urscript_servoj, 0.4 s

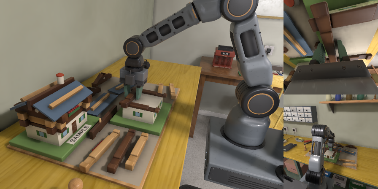R joints -6 19 105 0 57 96, 493 46 945, 0 0 -100, -100 0 0, 37. Torso joints 438. Base. Camera 254 710 1289, 26 -86 -44, -95 -32 6
servoj([-0.1058, 0.3259, 1.8269, -0.0032, 0.9878, 1.6744])
rq_move(154)
set_torso([0.438])
set_base([0.000, 0.000, 0.0000])

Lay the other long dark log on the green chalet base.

servoj([-0.2018, 0.2610, 1.7895, -0.0034, 1.0900, 1.7615])
rq_move(162)
